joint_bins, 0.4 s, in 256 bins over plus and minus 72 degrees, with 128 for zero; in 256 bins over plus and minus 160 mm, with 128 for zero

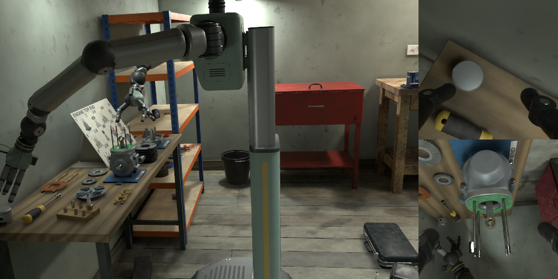R joints 86 60 -106 109 -38 22 -37, 489 -129 228, 0 71 -70, -100 0 0, 100, tips 0 -60 145, 23 102 129, 0 58 147, -23 103 129. L joints 88 42 -123 65 -31 -6 -125, 750 412 132, 53 6 -85, 39 -90 18, 65, tips 0 42 145, 23 -99 132, 0 -40 147, -23 -102 129. Torso joints 831. Base. Camera -113 1534 596, 14 -95 -27, -99 -13 -5

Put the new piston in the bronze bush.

128 128 128 128 128 128 128 202 128 128 128 128 128 128 128 128 128 128 128 128 125 123 126 119 130 122 109 130 128 128 128 128 128 128 128 128 128 128 128 128 127 128 128 128
